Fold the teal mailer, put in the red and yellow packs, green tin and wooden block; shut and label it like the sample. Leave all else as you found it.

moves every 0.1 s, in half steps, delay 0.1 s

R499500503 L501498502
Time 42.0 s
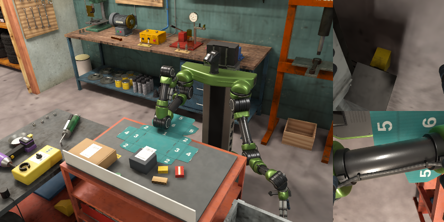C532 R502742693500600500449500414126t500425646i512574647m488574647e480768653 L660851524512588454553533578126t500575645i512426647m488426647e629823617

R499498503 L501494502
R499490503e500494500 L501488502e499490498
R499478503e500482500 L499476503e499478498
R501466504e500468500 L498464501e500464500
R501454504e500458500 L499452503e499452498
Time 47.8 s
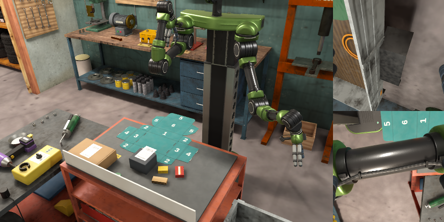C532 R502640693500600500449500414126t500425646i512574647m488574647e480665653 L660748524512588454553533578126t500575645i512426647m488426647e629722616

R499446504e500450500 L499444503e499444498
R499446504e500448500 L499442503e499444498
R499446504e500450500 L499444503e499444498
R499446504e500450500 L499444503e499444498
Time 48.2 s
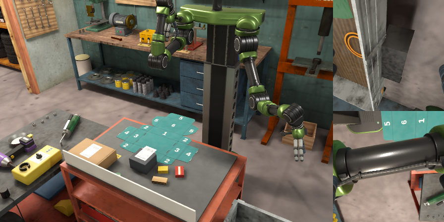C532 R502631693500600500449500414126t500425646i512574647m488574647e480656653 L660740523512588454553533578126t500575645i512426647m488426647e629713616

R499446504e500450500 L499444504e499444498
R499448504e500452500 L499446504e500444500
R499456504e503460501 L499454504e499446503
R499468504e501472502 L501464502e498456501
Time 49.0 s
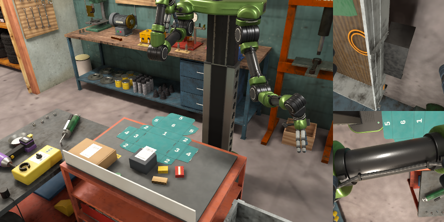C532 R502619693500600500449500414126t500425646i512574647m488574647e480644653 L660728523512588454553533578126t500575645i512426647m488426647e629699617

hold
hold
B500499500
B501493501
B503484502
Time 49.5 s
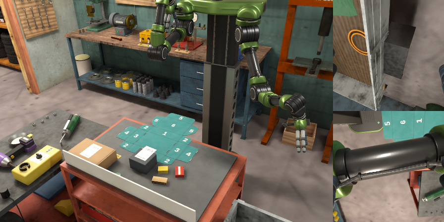C532 R502619693500600500449500414126t500425646i512574647m488574647e480644653 L660727523512588454553533578126t500575645i512426647m488426647e629699617

B505472503
B507462504
B508453505
B510445506
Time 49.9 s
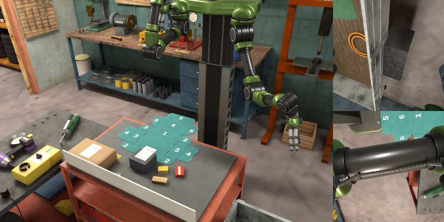C532 R491618696500600500450500413126t500425646i512574647m488574647e470644657 L651727528513588454553533578126t500575645i512426647m488426647e620699621

B511439506
B511434507
B512432508
B512430508
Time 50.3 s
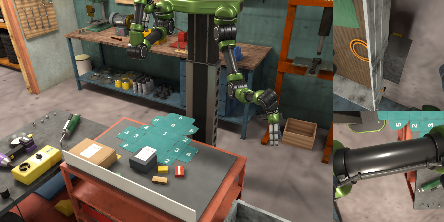C532 R467619704500600500451500413126t500425646i512574647m488574647e449644663 L629727539514588454551533579126t500575645i512426647m488426647e599699630

B512431508
B512432507
B511436507
B510442506
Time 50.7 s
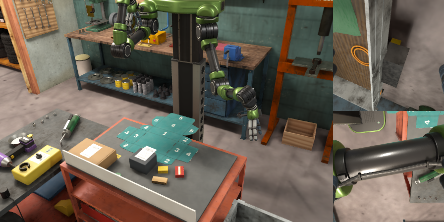C532 R440619712500600500453500412126t500425646i512574647m488574647e423644670 L606727551515588454549533580126t500575645i512426647m488426647e574699641

B509449506
B508457505
R508498499 B506466504
B504477502
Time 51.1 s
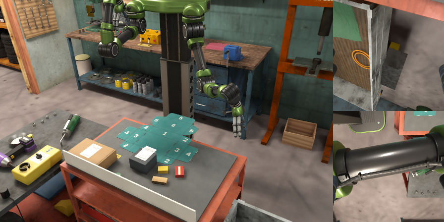C532 R420619717500600500455500411126t500425646i512574647m488574647e404644675 L589727559516588455548533581126t500575645i512426647m488426647e555699649

B502487501
hold
hold
hold
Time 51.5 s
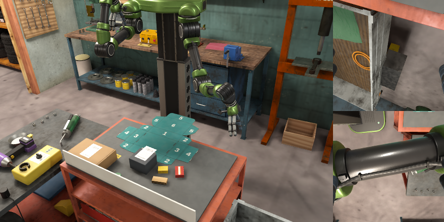C532 R416619718500600500455500411126t500425646i512574647m488574647e398644677 L585727560516588455548533581126t500575645i512426647m488426647e549699651

hold
hold
hold
hold
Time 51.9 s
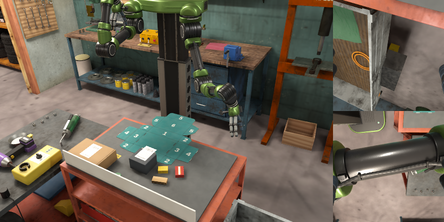C532 R417619718500600500455500411126t500425646i512574647m488574647e398644677 L586727560516588455548533581126t500575645i512426647m488426647e549699651

hold
hold
hold
hold
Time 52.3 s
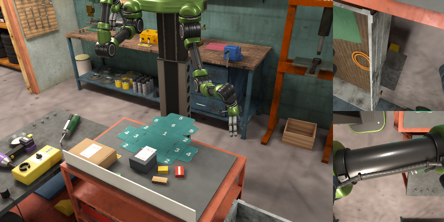C532 R417619718500600500455500411126t500425646i512574647m488574647e398644677 L586727560516588455548533581126t500575645i512426647m488426647e549699651

hold
hold
hold
Lt500505498i500495498m500495498
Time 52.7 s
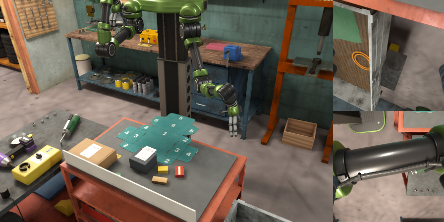C532 R417619718500600500455500411126t500425646i512574647m488574647e398644677 L586727560516588455548533581126t500575645i512426647m488426647e549699651

Lt500514493i500486493m500486493
Lt500522485i500477486m500477486
Lt500523483i500476484m500476484
hold
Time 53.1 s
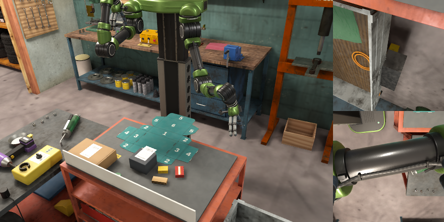C532 R417619718500600500455500411126t500425646i512574647m488574647e398644677 L586727560516588455548533581126t500591637i512411639m488411639e549699651

hold
hold
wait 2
Rt500495498i500505498m500505498
Rt500486492i500515492m500515492
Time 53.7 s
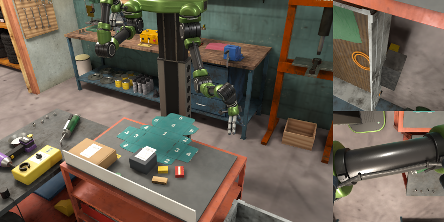C532 R417619718500600500455500411126t500425646i512574647m488574647e398644677 L586727560516588455548533581126t500601628i512398629m488398629e549699651

Rt500477485i500523486m500523486
Rt500477483i500524484m500524484
Rt500484487
hold
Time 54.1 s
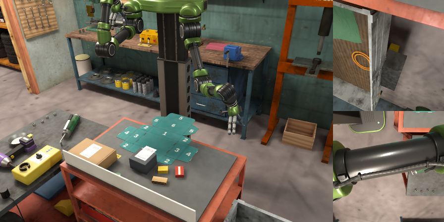C532 R417619718500600500455500411126t500405634i512593636m488593636e398644677 L586727560516588455548533581126t500601628i512398629m488398629e549699651

hold
Rt500496497
Ri500501499m500501499
R499500504
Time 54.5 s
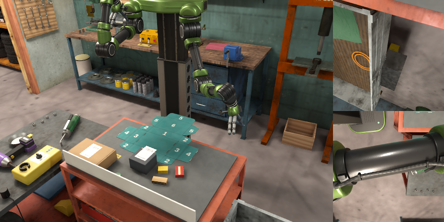C532 R417619718500600500455500411126t500399628i512602629m488602629e398644677 L586727560516588455548533581126t500601628i512398629m488398629e549699651

R501500504503502497500
R504502505507504496500
R508502504510506493500
R512504505514508491500
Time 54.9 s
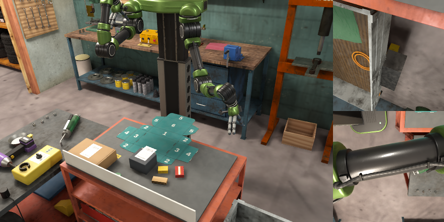C532 R417619718501600502454503411126t500397626i512602629m488602629e398644677 L586727560516588455548533581126t500601628i512398629m488398629e549699651

R516504503519510488500
R520504504522512484500
R524504503527514481500
R525504500531516480500
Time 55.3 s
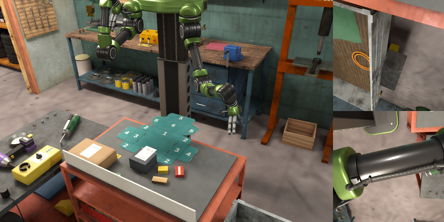C532 R420619718508599513450515415126t500397626i512602629m488602629e398649678 L586727560516588455548533581126t500601628i512398629m488398629e549699651

R528504497536520476500
R533502492540522475500
R538498488546524473500
R540496481549526470500
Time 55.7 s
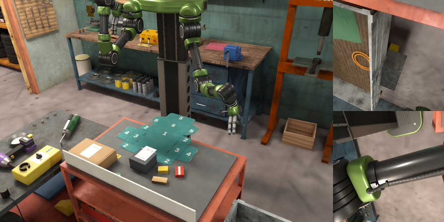C532 R425620717523593530445538426126t500397626i512602629m488602629e399659680 L586727560516588455548533581126t500601628i512398629m488398629e549699651

R542496474553528468500
R543496463555532468500
R542496453559534467500
R542496440562536465500
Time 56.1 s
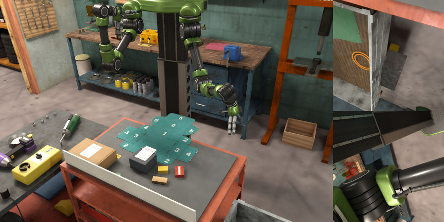C532 R433619713543575550444566450126t500397626i512602629m488602629e402672685 L586727560516588455548533581126t500601628i512398629m488398629e549699651

R540500428566538464500
R538508414570542463500
R533518399573544464500
R529530386575546466500
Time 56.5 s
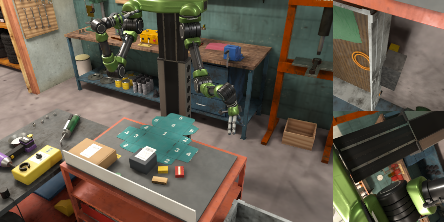C532 R440618701567543561452587490126t500397626i512602629m488602629e406687694 L586727560516588455548533581126t500601628i512398629m488398629e549699651

R523548373577548465500
R518568364579552466500
R513594357581554470500
R508620355581556472500
